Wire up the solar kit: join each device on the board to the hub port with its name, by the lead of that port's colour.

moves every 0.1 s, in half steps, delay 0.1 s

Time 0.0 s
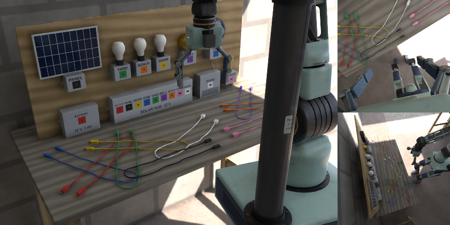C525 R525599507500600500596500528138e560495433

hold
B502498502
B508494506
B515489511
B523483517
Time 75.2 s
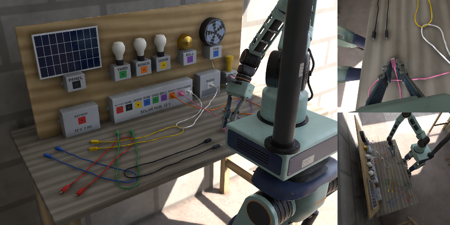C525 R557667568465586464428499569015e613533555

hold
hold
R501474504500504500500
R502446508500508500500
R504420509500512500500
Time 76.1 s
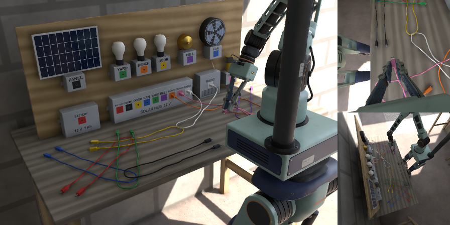C525 R558642572460587470440500580015e613515538

R520426569498540500500
R526454589498548502500
R529480602500552502500
R532500608500552500500
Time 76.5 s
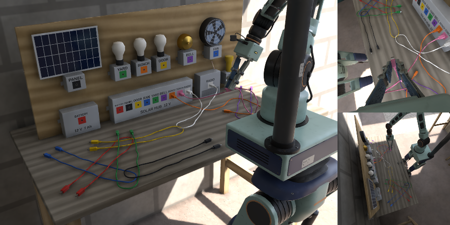C525 R562629586453586481463500593015e612512533

R532508608500552500500
R530512606502552500500
R532510606502552498500
R532510608502552498500
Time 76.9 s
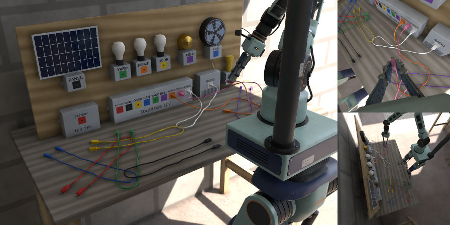C525 R569630612449586502505501600015e614518540

R532512608502552500500
R534512607502552500500
R534510605502550498500
R532510606502552498500
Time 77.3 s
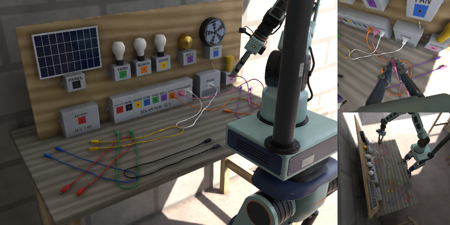C525 R576632635454586520543501591015e612524548

R532510608502552498500
R534510605502550498500
R531510600502548500500
R524508579502540500500
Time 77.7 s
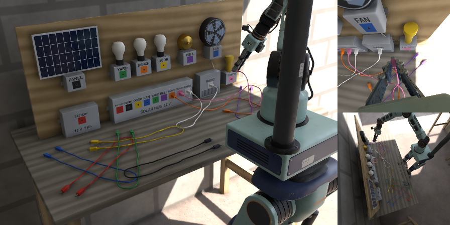C525 R583634658465587535573501569015e605532557

R517506556502528498500
R510502531502516498500
R502502512
hold
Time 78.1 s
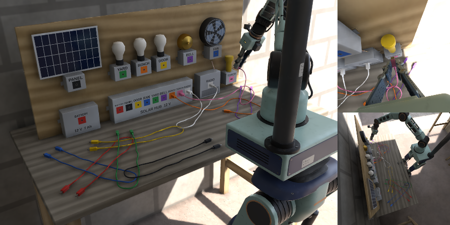C525 R586635668472587541584501555015e601535560

hold
hold
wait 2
R500520498
R500540498
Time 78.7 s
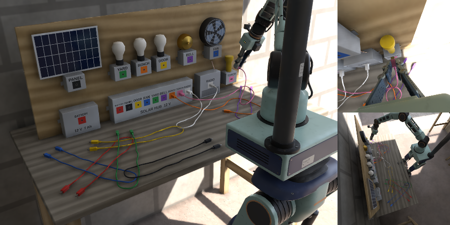C525 R586636668473587542584500555015e601536561

R500556498
R502560498
R502554498
R500544498
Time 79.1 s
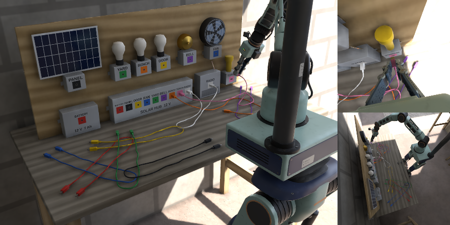C525 R586648668473587541584500555015e603542564

R498528500
R497514505
R496504509
R494502509
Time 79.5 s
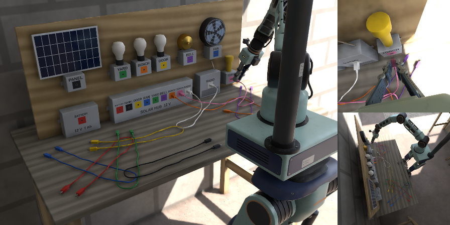C525 R586653668473587541584500555015e603545565

R490500512
R489498517
R489498517
R489500517
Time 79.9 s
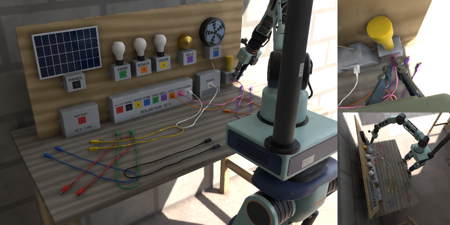C525 R584653671473587541584500555015e601546567

R486500521502502502500
R483500526
R484500524
hold
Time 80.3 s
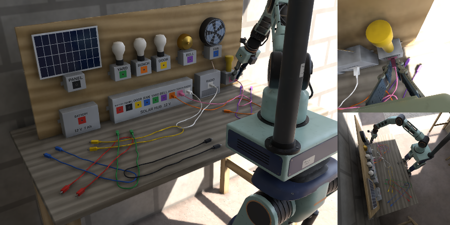C525 R583653672474588540584501554015e599549568

hold
R481500526
R478500531
R478500531
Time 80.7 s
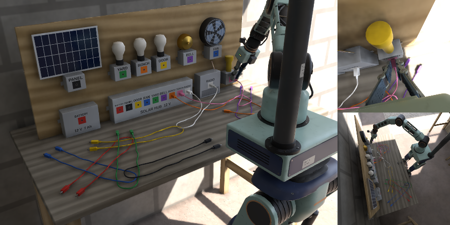C525 R582653673474588540584501554015e598550569

hold
hold
R492500510
R498500502507500503517
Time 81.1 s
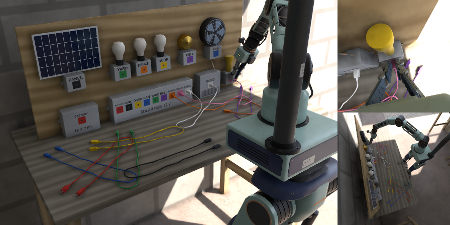C525 R582653674474588540584500554015e598549569

R500500500
hold
hold
R500500502
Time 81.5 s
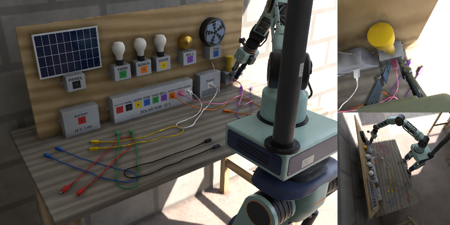C525 R582653673473587542584500554031e599548568

hold
hold
R511478483
R515458464
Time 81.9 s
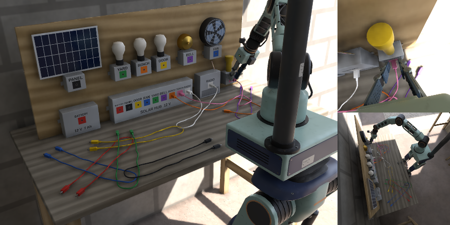C525 R583652672473587542584500554032e600546567

R495450444
R465462430498502500500
R436480425498504498500
R420496427500506498500
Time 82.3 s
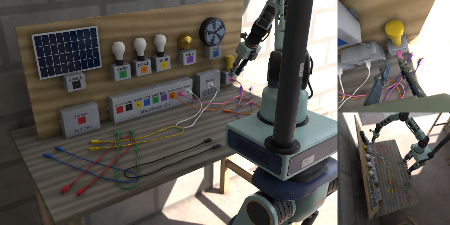C525 R577643658474586543585500552032e599530557

R414504430500506500500
R415504432498506500500
R415502432498506500500
R412502430498506500500
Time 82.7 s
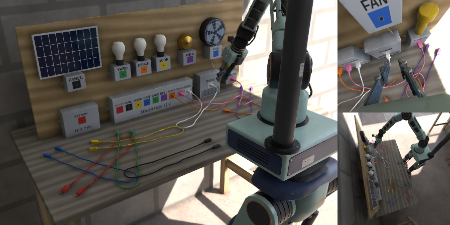C525 R558644643476586544588500548032e589521551

R412504430498504500500
R415504432498504500500
R415504432498506500500
R413502432500506500500
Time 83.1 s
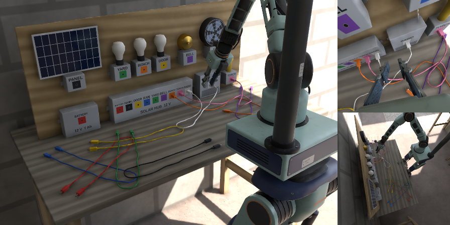C525 R540645627477587545590500544032e575515545

R412502430500506500500
R415502432500506500500
R415502432500506498500
R415504432498506498500
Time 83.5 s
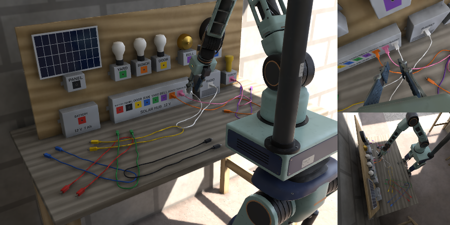C525 R521645612480586546592500540032e557512534

R412504430498504500500
R415504432500504500500
R413504432500506500500
R410504429500506500500
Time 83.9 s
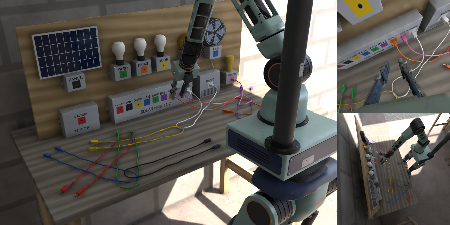C525 R502646597482587547593500536032e537513519

R412504428500506498500
R412504430500506498500e405542376
R410506431500504500500e417552374
R413510432502504500500e430560379
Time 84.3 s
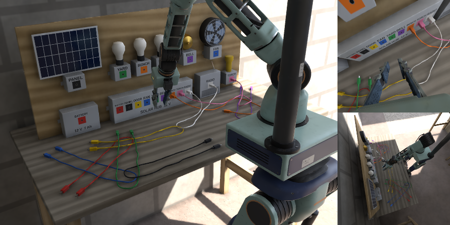C525 R483647581484587547595500532032e518521493

R415520432502504500500e441568392
R419528435500506500500e450574406
R437530450e466564433
R454528466500502500500e477546458
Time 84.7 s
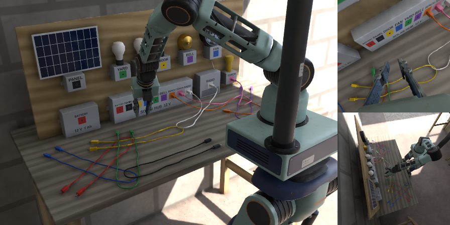C525 R467652568486587548596500528032e507536472

R478518482e488524482
R493506493500500502500
hold
hold
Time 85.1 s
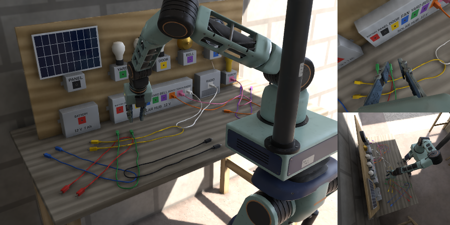C525 R464654565486586548596500528032e506539470

hold
hold
hold
R483524495493500497500
R467546490487500495500
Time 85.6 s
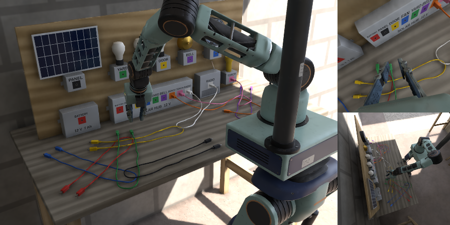C525 R462656565486588546596500528032e505541471

R472552491487500497500
R484546493492500500500
R495530497
R498518498
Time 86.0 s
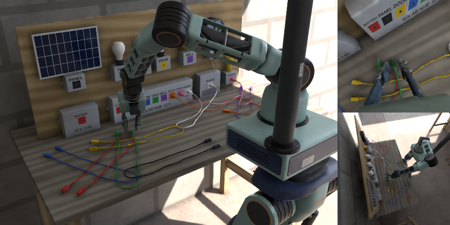C525 R458666563488591541596500528032e501548475

hold
hold
R500500500
R500500500500500500468
hold
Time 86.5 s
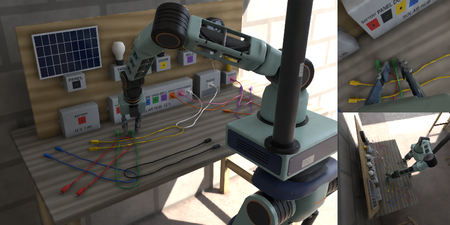C525 R458666563488591541596500528032e501548475

hold
hold
hold
hold
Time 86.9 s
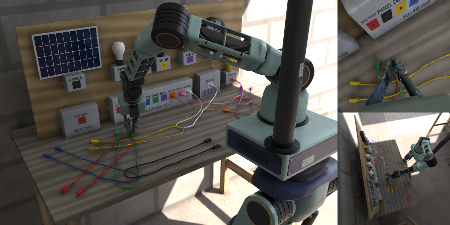C525 R458666563488591541596500528011e501548475

hold
hold
R502476502500498500500
R503448504
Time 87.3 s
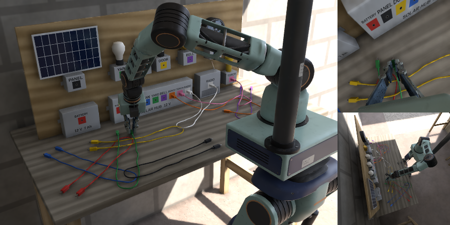C525 R458666563488591541596500528011e501546475

R506422507500498500500
R510410510502496500500e527456482
R520406520502494500500
R532414528502492500500
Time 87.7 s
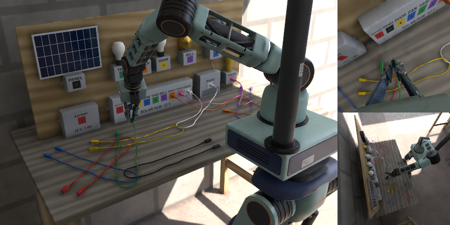C525 R460648565486590541595500531011e508535473

R550436543502490500500
R565454556504486501500
R572478561502484502500
R574492562502484502500
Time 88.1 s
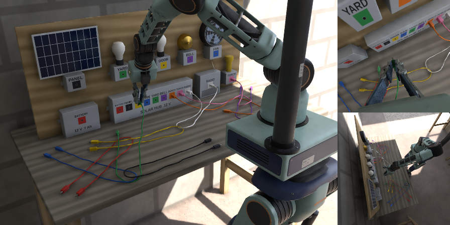C525 R471635575482589542592500540011e518521484

R571498567504486501500
R566498572504486501500e551468592
R553500581502486502500
R538500586502488502500
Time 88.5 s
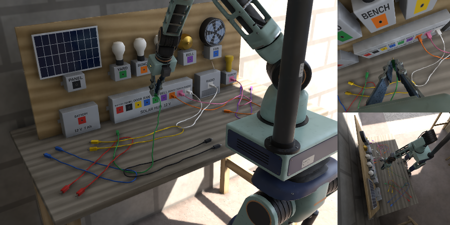C525 R486635591477588541587500549011e529513505

R519498574502492500500
R502498551502494500500
R495500527
hold
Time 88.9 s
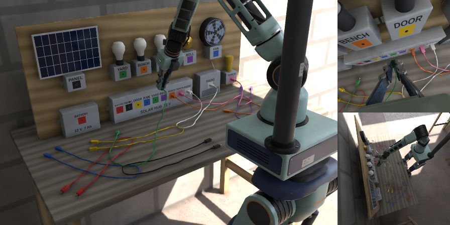C525 R489635605474588541584499554011e531516515

hold
hold
hold
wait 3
R498520502
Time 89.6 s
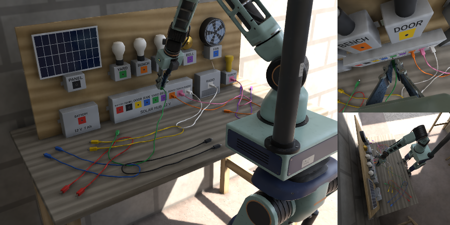C525 R489635606474587541584500554011e531515515

R498542502
R497558505
R496560503500500502500
R496554503
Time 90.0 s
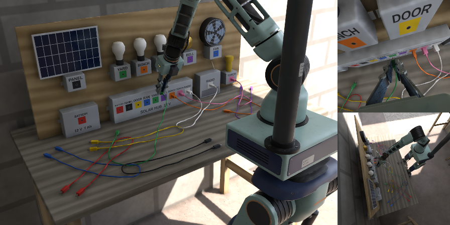C525 R489645606474587541584499554011e531520523

R496542503
R496526503
R495514505
R496506509
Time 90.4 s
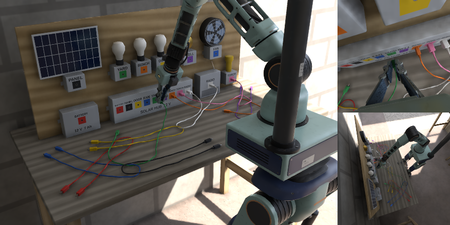C525 R488653607474587541584500554011e532523530

R494502509
R490498512
R489498515
R491500518e481514496
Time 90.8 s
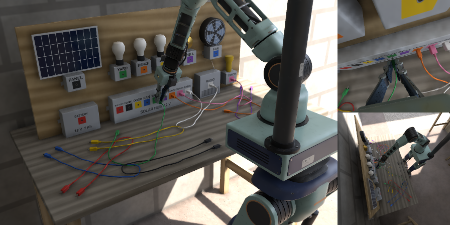C525 R486653609473587541584500554011e529525529

R488500519e481516496
R486498523e484516499
R485500526e486516503
R488498521e495510505
